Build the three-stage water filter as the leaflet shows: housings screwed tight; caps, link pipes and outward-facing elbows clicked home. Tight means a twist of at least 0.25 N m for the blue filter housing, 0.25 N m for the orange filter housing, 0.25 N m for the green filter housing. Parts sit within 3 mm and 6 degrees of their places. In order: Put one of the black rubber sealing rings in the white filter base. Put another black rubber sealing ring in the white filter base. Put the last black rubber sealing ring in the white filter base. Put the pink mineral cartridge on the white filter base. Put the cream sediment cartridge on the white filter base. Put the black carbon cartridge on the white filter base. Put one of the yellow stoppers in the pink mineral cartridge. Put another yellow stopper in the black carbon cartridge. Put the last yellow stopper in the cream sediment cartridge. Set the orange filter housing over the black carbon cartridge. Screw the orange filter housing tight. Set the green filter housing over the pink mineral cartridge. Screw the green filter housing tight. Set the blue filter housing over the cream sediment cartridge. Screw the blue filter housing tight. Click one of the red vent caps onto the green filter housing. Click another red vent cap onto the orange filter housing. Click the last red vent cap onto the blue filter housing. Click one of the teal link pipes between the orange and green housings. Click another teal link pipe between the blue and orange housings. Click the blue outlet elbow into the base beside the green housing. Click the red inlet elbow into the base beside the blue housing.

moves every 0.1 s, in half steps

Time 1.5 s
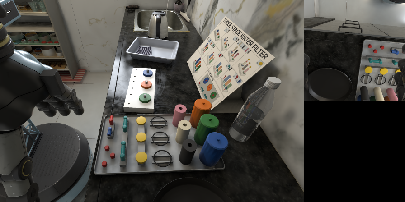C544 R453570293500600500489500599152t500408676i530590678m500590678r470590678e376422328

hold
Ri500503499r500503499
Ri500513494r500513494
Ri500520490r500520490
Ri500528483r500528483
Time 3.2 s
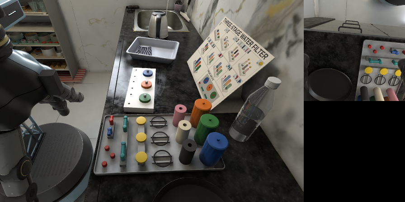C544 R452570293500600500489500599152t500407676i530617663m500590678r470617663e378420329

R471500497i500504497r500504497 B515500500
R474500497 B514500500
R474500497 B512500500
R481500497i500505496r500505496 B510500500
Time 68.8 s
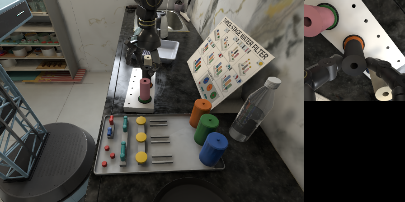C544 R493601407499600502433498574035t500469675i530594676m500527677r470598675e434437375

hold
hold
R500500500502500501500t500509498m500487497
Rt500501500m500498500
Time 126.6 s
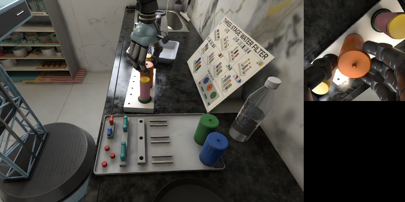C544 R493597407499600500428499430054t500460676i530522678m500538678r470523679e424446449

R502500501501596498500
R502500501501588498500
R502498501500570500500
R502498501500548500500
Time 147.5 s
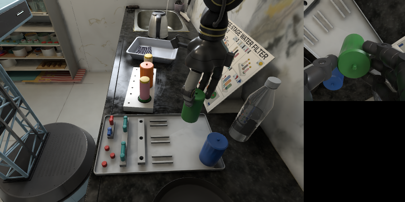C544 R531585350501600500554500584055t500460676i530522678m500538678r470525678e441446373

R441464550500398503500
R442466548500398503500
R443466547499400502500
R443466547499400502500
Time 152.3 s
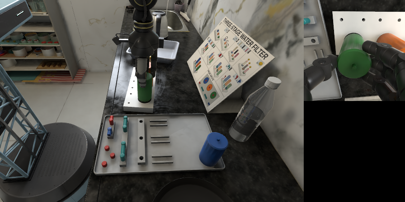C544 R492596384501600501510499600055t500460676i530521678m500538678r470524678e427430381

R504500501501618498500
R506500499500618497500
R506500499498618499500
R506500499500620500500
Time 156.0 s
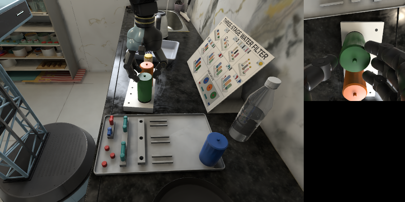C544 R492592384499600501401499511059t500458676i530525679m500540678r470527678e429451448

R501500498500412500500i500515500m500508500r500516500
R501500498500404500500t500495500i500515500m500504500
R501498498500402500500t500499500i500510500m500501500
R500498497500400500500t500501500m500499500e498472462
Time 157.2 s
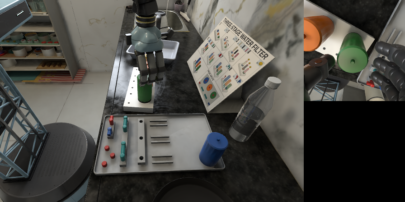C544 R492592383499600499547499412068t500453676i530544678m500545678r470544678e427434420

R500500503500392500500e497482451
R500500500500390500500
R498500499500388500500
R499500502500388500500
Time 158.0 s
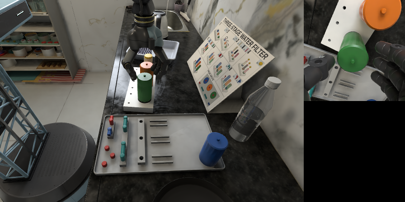C544 R492592384501600499588499548068t500453676i530544678m500544678r470544678e426428397

R498500499500384500500
R497500500500384500500
R497500500500384500500e498500443
R498500499500384500500
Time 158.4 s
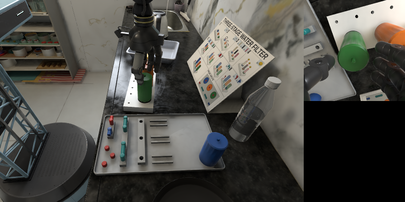C544 R492592384502600500534499594068t500453676i530544678m500544678r470544678e425427384

R498502499500384500500
R498502499500384500500
R498500499500384500500
R498500499500384500500
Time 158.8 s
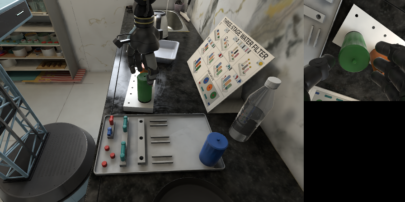C544 R492592384501600501446499584068t500453676i530544678m500544678r470544678e424429372

R498500499500386500500
R500504497500394500500
R501510498500404500500e506520455
R500518500500422500500
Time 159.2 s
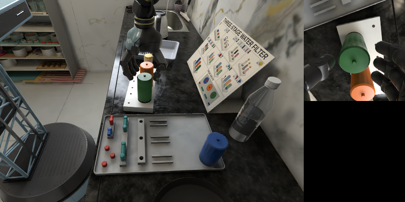C544 R492593384500600501403499524068t500453676i530544678m500544678r470544678e424432360

R499520502500444500500
R500516500500466500500
R500508500500484500500
hold
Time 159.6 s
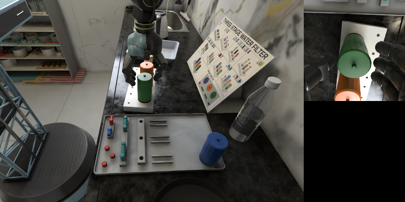C544 R492596384499600501400499496068t500453676i530544678m500544678r470544678e426435356

hold
hold
Rt500503500i500497500m500497500r500497500
Rt500505500i500495500m500495500r500495500
Rt500505500m500495500r500495500
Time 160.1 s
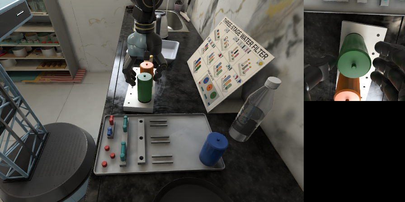C544 R492596384499600501400499495064t500455676i530542678m500542678r470542678e426435356

Rt500505500i500495500m500495500r500495500
Rt500505500i500495500m500495500r500495500
Rt500499500i500495500m500495500r500495500
R500500500t500499500i500495500m500500499r500495500
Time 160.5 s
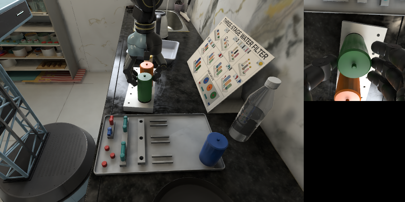C544 R492596384499600501400499495057t500458676i530536678m500539678r470536678e426435356

Ri500495500m500501500r500495500
Ri500495500r500495500
Ri500495500r500495500
Ri500495500r500495500
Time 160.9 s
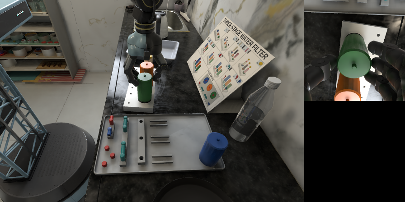C544 R492596384499600501400499495059t500457676i530530678m500540678r470530678e426435356

Ri500495500r500495500
Ri500495500r500495500
Ri500495500r500495500
Ri500495500r500495500
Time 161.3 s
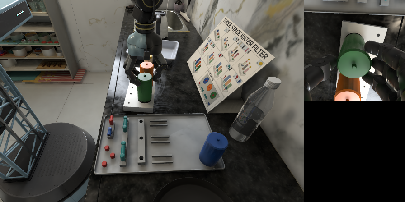C544 R492596384499600501400499495059t500457676i530525678m500540678r470525678e426435356

Ri500495500r500500499
Rt500502500i500499500m500499500r500499500
Rt500507499i500498499m500497499r500497499
Rt500510498i500497498m500495499r500494498
Rt500510498i500496498m500495499r500494498
R500500500500506500500t500510498i500494498m500494499r500493498
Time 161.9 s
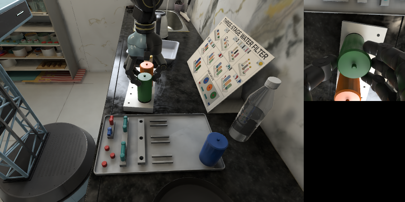C544 R492596384499600501400499496056t500459676i530523678m500539678r470524678e426435356

R500498500500522500500
R500498500500542500500i500495499
R500500500500564500500r500494499
R500500500500584500500
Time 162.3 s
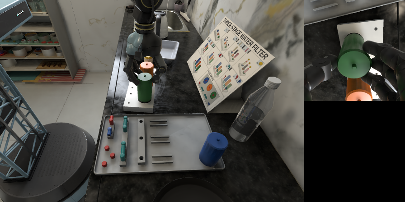C544 R492596384499600502404499529056t500459676i530522678m500538678r470523678e427434360

R502500501500602500500
R502500501500612500500
R502500501500616500500
R503500503500618500500
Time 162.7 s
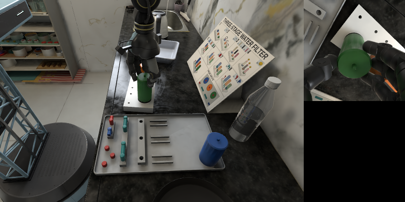C544 R492596384500600502453498588056t500459676i530522678m500538678r470523678e427431370

R503500503498618499500e503490572
R503500503498618499500
R504500501500616500500
R504500501500616500500e502498569
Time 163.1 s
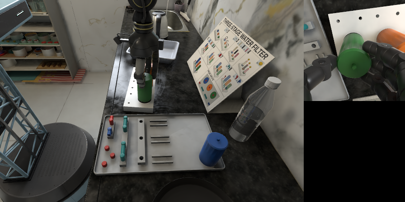C544 R492596384501600501523499597056t500459676i530522678m500538678r470522678e428430383

R504500501500616500500
R504498501498616499500
R503500500500616500500
R504500498500616500500
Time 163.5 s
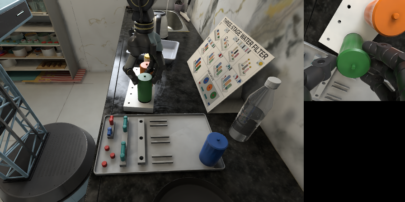C544 R492597384501600499586499550056t500459676i530521678m500537678r470522678e428431397

R503498500500618500500e504512571
R503498500500618500500
R503498500500616500500
R503498500500614500500
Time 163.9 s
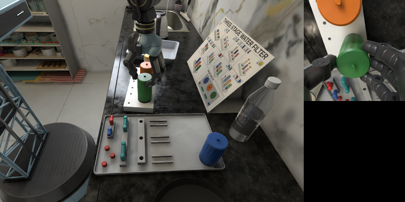C544 R492597384500600499592500461056t500458676i530521678m500537678r470522678e429433409

R503498500498614499500
R501498498498612499500e502522567
R501500498500608500500
R501498498501606498500
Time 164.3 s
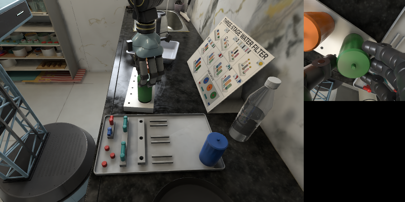C544 R492597383499600499539500408056t500459676i530521678m500537678r470522678e430438422

R500498500500606500500
R502498501500606500500e501530561
R502498501500604500500
R502498501500602500500
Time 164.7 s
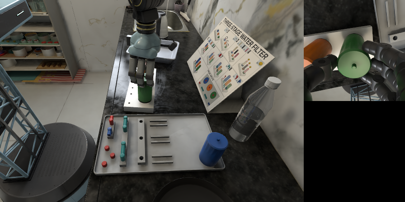C544 R492597384498600500475499403055t500459676i530521678m500538678r470523678e431443433

R500500500500602500500
R500500500500602500500e502532548
R499498502500600500500
R499500502501598498500
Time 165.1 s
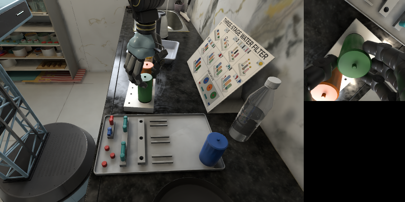C544 R492597383498600501413499450055t500460676i530522678m500538678r470523678e431449442

R499500502501598498500e500532541
R499498502500590500500
R500500503502580501500
R500500503502560501500
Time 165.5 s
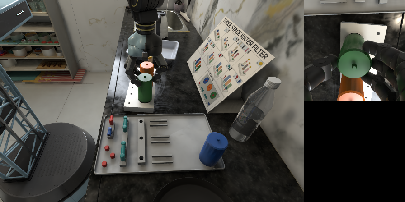C544 R492597383499600502400499509055t500460676i530522678m500538678r470523678e432455449

R499498502501540498500
R500498503500520500500
hold
R500498503500500500500
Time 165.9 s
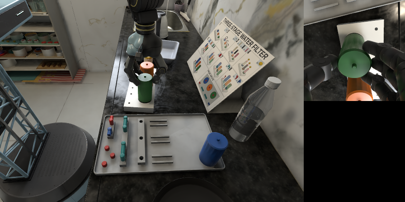C544 R492597383499600501402499522055t500460676i530522678m500538678r470523678e432457451

hold
hold
R500496503t500505499i500498499m500497500r500496499
R500494503500496500500t500501500i500499500m500499500r500499500
R500490503500494500500t500499500i500501500m500501500r500501500
